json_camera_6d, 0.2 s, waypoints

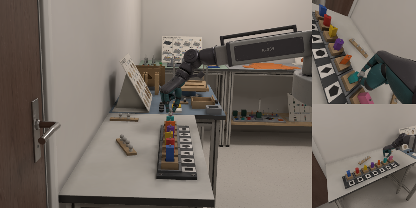R 60 22 1688, -2 98 22, -88 9 -46, 0, tips 15 34 122, 16 62 122, 7 33 70, -8 29 65, -17 31 57. Base. Camera 504, 2 -98 -22
{"arm": {"position": [0.060, 0.022, 1.688], "rotation": [0.466, 0.201, -0.861, -0.884, 0.088, -0.458], "gripper": 0.000, "thumb": [0.015, 0.034, 0.122], "index": [0.016, 0.062, 0.122], "middle": [0.007, 0.033, 0.070], "ring": [-0.008, 0.029, 0.065], "little": [-0.017, 0.031, 0.057]}, "base": [0.000, 0.000, 0.000]}

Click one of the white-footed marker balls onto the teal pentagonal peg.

{"arm": {"position": [0.060, 0.026, 1.689], "rotation": [0.466, 0.202, -0.861, -0.884, 0.087, -0.458], "gripper": 0.000, "thumb": [0.016, 0.042, 0.119], "index": [0.017, 0.053, 0.120], "middle": [0.007, 0.032, 0.070], "ring": [-0.008, 0.029, 0.063], "little": [-0.017, 0.031, 0.057]}, "base": [0.000, 0.000, 0.000]}
